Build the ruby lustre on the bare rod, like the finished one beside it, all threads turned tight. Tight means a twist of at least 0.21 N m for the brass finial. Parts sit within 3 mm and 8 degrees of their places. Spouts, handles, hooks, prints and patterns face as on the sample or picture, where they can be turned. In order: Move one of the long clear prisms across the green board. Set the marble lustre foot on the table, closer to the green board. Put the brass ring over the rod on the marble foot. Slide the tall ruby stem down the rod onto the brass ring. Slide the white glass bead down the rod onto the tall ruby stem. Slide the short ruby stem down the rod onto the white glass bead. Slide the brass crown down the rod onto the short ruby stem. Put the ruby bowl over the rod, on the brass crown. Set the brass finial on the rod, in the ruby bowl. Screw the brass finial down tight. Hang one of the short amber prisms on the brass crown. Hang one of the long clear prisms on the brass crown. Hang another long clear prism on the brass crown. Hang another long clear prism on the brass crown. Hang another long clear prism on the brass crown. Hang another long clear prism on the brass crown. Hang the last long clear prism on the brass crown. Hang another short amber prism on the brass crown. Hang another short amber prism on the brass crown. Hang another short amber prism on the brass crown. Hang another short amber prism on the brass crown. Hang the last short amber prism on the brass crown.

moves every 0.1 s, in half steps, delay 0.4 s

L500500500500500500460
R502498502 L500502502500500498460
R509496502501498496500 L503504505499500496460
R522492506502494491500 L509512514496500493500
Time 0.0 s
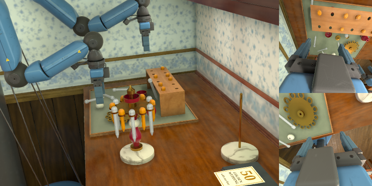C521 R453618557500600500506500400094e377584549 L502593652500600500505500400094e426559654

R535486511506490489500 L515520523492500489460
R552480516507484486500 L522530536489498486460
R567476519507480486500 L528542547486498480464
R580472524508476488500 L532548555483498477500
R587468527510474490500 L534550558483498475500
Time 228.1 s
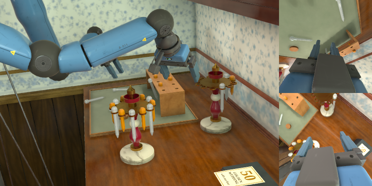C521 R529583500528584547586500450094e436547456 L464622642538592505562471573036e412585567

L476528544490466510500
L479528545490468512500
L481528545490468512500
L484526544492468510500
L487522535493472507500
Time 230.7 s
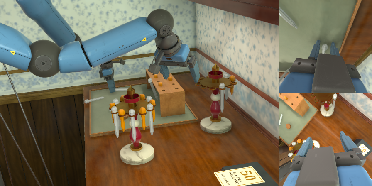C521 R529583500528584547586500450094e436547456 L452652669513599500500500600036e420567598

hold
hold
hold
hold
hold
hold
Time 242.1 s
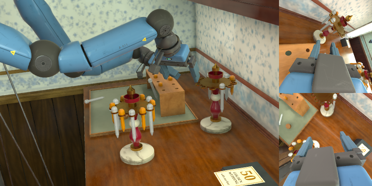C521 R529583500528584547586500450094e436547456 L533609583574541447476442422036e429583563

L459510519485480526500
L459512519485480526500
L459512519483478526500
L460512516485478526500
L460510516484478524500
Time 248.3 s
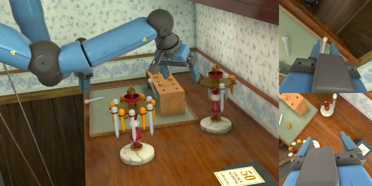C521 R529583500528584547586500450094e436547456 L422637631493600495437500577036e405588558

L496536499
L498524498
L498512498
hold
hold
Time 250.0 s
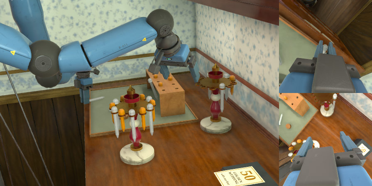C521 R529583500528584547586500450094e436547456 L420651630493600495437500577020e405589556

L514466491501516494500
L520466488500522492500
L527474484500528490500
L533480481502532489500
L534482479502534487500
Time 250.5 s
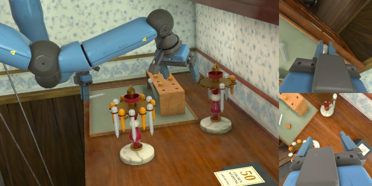C521 R529583500528584547586500450094e436547456 L422645629495600496441501581020e404589554

L532484479502536487500
L532484479501536485500
L534484479501534485500
L534484479503534487500
L534482479503534487500
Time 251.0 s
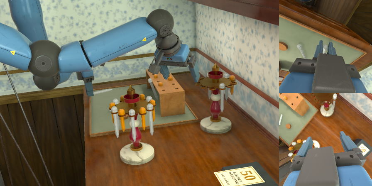C521 R529583500528584547586500450094e436547456 L430639624504600497467504594020e404590550

L534482479503534487500
L534482479503536487500
L534482479505536487500
L534484479505534487500
L534484479505534485500
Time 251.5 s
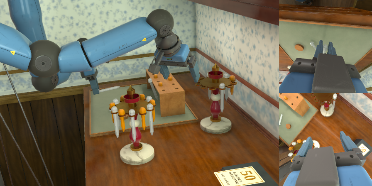C521 R529583500528584547586500450094e436547456 L439634618516599496501504600020e403590547

L534482477505534485500
L534482477505534487500
L534482479507534486500
L534482479507534484500
L534482477507532484500
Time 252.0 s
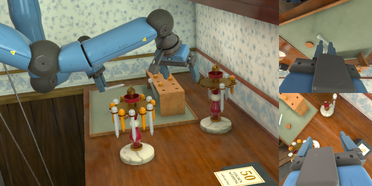C521 R529583500528584547586500450094e436547456 L449630612527596494534496594020e402590544

L536480476507532486500
L536480476507534484500
L534482479509534484500
L534482477509532484500
L536480476509532484500
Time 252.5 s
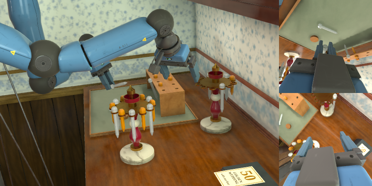C521 R529583500528584547586500450094e436547456 L459625606537592490561484577020e402590542

L536480476511532483500
L536480476511532482500
L534480477511532482500
L536480476511530482500
L536480476511530482500
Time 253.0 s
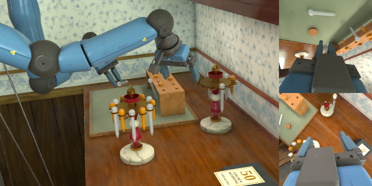C521 R529583500528584547586500450094e436547456 L469619599546587485579467552020e402590542

L536480476511530482500
L536480474512530481500
L536480474512530481500
L534480475512530481500
L534480475512530479500
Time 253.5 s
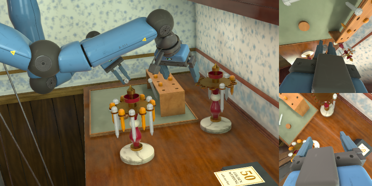C521 R529583500528584547586500450094e436547456 L479614592555580479583449523020e402590542

L536478474512528479500
L536478474512528479500
L538478476512528479500
L538478476514526477500
L536478474514526477500
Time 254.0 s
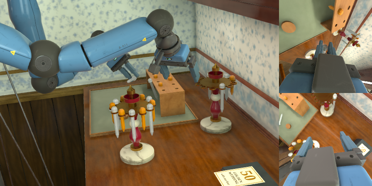C521 R529583500528584547586500450094e436547456 L489609585562572471574433492020e404590543

L535478472514526477500
L535478472514526477500
L536478474514526477500
L536478474513524475500
L538478474513524475500
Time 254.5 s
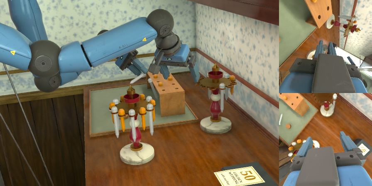C521 R529583500528584547586500450094e436547456 L500603578568563462553422466020e406590545

L538478474515524474500
L538476474515522473500
L535478472513522473500
L537476472513522473500
L537476472515520473500
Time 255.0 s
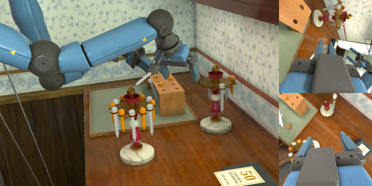C521 R529583500528584547586500450094e436547456 L510597571571552453523420445020e410589548

L537476472515520473500
L538476474513520473500
L538476474512518471500
L537476472514516469500
L537476472514516469500
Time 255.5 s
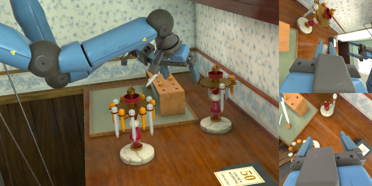C521 R529583500528584547586500450094e436547456 L521591563573540445490427433020e415589550

L539474472514516469500
L539474472512516469500
L539474472512514469500
L539474472514514469500
L539474470512514467500
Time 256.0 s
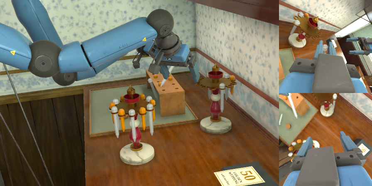C521 R529583500528584547586500450094e436547456 L532584555572527436458444429020e421587552

L539474470511512465500
L539474472512510467500
L539476472510508467500
L538480474510508469500
L530492478509506476500
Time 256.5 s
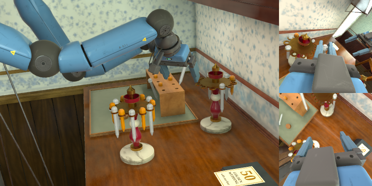C521 R529583500528584547586500450094e436547456 L543577547569513429434469431020e430584554

L521502483506504480500
L512510489503504487500
L505514495503502493500
L502512500
L500508500
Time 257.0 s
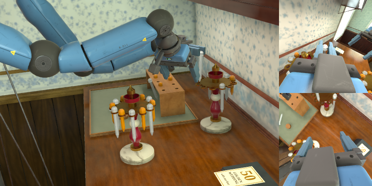C521 R529583500528584547586500450094e436547456 L553573540565501424424495435020e440580555

hold
hold
L498500500
hold
hold
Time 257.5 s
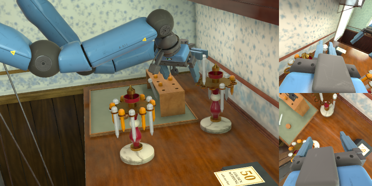C521 R529583500528584547586500450094e436547456 L554576538564499423423500436020e442579555

hold
L500502500
L500504500
L498510500
L498518500
L498530498
L500540498500500502500
L500554500
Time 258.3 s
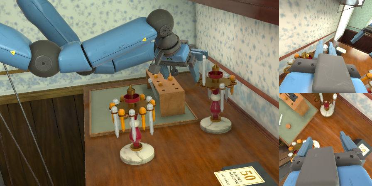C521 R529583500528584547586500450094e436547456 L554577539564499423423500436020e442579555

L500564500
L500566500
L498560500
L498546500
L500532500
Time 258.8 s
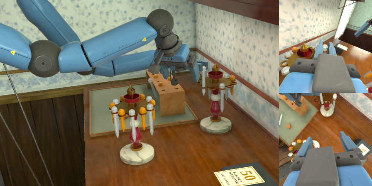C521 R529583500528584547586500450094e436547456 L554589538564500423423500436020e442579555

L500518500
L498508500500500500510
L498502500500500500505
hold
hold
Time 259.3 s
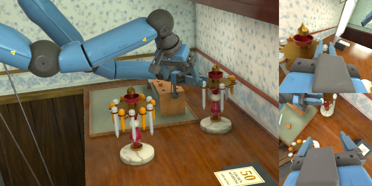C521 R529583500528584547586500450094e436547456 L554602539564500423423499436020e445577557

hold
hold
hold
hold
L496500503
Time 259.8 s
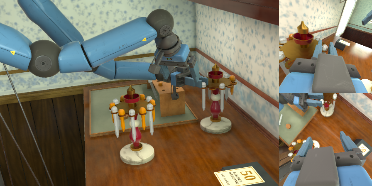C521 R529583500528584547586500450094e436547456 L554603539564500423423499436025e446576557

L490498510
L482498520500498502500
L473498528501496504500
L460494535502494510500
L451494539503490516511
L446494537502484520500
L442492538503480524500
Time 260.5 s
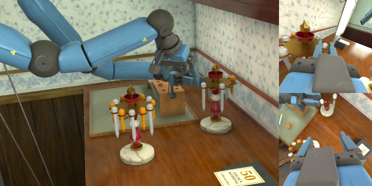C521 R529583500528584547586500450094e436547456 L551603542565501424424499435025e443578557

L440494537504478528500
L442498536504478530500
L442504536504478530500
L440506537504478528500
L440510537504478528500
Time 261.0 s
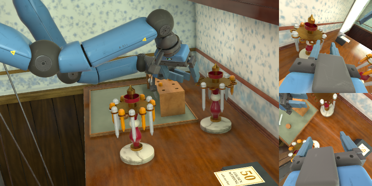C521 R529583500527584547586500450094e436547456 L537601553574516434435488425036e426586553

L440514537504478530500
L438516537504478530500
L438518537504478530500
L438520535504478530500
L436524535504478530500
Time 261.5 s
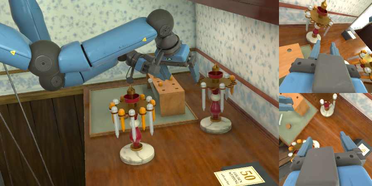C521 R529583500528584547586500450094e436547456 L520603563578540452459476412036e410589546

L436526537504478530500
L436526537504478530500
L436528537504478530500
L436530535504478530500
L434534536504478532500
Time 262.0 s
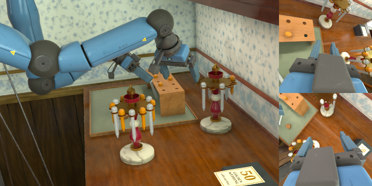C521 R529583500528584547586500450094e436547456 L502609574572563471487472405036e402590541

L434534536504478532500
L434536536504478530500
L432540536504478530500
L432544536504478532500
L431546534504478532500
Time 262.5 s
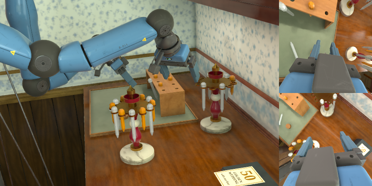C521 R529583500528584547586500450094e436547456 L484617584555583488516476404036e398590537

L433548534504478530500
L435548532504480528500
L444542528505482524500
L458534523504486520500
L470524514503490514500
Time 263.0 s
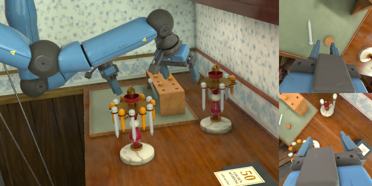C521 R529583500528584547586500450094e436547456 L465629594530595501542488410036e396590535

L481514508502494508500
L491506504501498504500
hold
hold
hold
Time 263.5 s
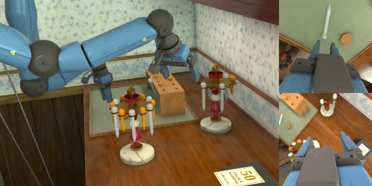C521 R529583500528584547586500450094e436547456 L453639600512599507555499417036e396590534

hold
L502508500
L502520502
L503536504
L505546503
L505544503
L505536503
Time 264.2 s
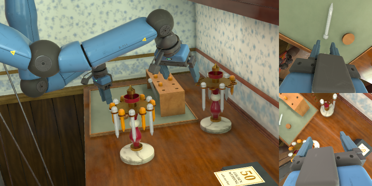C521 R529583500528584547586500450094e436547456 L453640601511599507556500417036e396590535

L503522504
L500510502
hold
hold
L500500500500502500471
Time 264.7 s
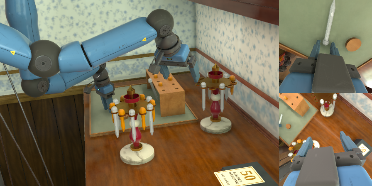C521 R529583500528584547586500450094e436547456 L454651602511599507556500417036e397590535

hold
L500498500500500500500
hold
hold
hold
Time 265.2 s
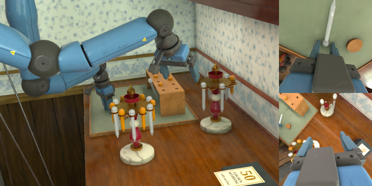C521 R529583500528584547586500450094e436547456 L454652602511599507555500416036e397590536

hold
L500500500
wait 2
L500494500
L500486500
L502476498496498501500
L505466493492494502500
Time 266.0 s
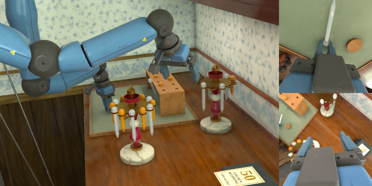C521 R529583500528584547586500450094e436547456 L454652602511599507555500416020e397590536

L512458487488490500500
L517456484484486501500
L528454478480482500500
L538456474475480497500
L547454472474478493500
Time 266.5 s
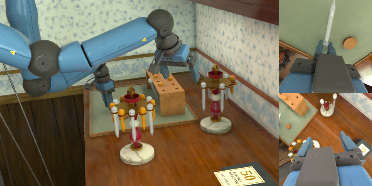C521 R529583500528584547586500450094e436547456 L455646601510599503558497418020e398590537

L555452468476476491500
L563450467475478487500
L567448468474480483500
L567446468474480483500
L567446468474482483500
